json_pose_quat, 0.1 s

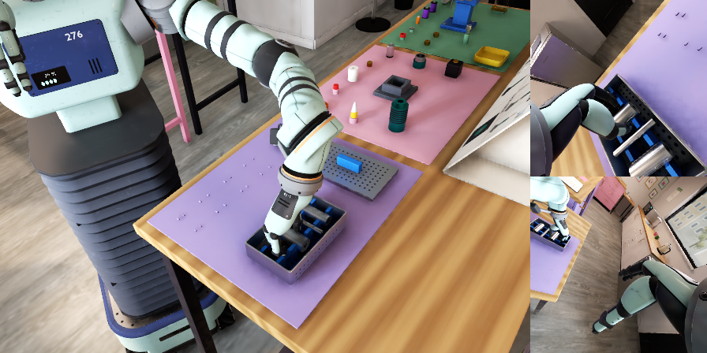R 403 -38 321, 0 0 -100, 100 0 0, 81, tips 13 -10 103, 18 89 104, 3 89 105. L 615 248 24, -12 27 -95, -38 87 30, 19, tips 13 -23 104, 17 -54 105, 3 -55 105. Base. Camera 1023 58 571, -69 27 -67, 43 90 -8
{"right": {"position": [0.403, -0.038, 0.321], "rotation": [0.001, -0.707, -0.707, 0.002], "gripper": 0.081, "thumb": [0.013, -0.010, 0.103], "index": [0.018, 0.089, 0.104], "middle": [0.003, 0.089, 0.105]}, "left": {"position": [0.615, 0.248, 0.024], "rotation": [0.032, 0.202, -0.967, -0.148], "gripper": 0.019, "thumb": [0.013, -0.023, 0.104], "index": [0.017, -0.054, 0.105], "middle": [0.003, -0.055, 0.105]}, "base": [0.000, 0.000, 0.000]}

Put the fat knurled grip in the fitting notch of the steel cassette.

{"right": {"rotation": [0.001, -0.707, -0.707, 0.001]}, "left": {"rotation": [0.032, 0.202, -0.968, -0.149], "gripper": 0.005, "thumb": [0.014, -0.031, 0.102], "index": [0.017, -0.049, 0.104], "middle": [0.003, -0.053, 0.104]}}
